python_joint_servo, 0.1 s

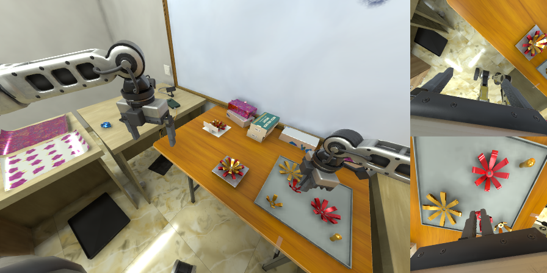R joints 77 52 -93 97 -100 77 -44, 453 -258 75, 0 0 -100, -100 0 0, 11. L joints 98 61 -86 117 -81 98 -123, 382 243 254, 0 0 -100, 0 -100 0, 110. Torso joints 361. Base. Camera 122 20 523, 74 18 -65, 24 -97 0
right.servo_j([1.344, 0.912, -1.630, 1.689, -1.743, 1.349, -0.771])
right.gripper.move(0.011)
left.servo_j([1.706, 1.058, -1.493, 2.046, -1.421, 1.714, -2.139])
left.gripper.move(0.110)
torso.move(0.361)
base.move(0.000, 0.000, 0.000)

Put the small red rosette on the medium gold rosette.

right.servo_j([1.384, 0.832, -1.607, 1.687, -1.720, 1.412, -0.747])
right.gripper.move(0.008)
left.servo_j([1.705, 1.058, -1.493, 2.044, -1.421, 1.714, -2.141])
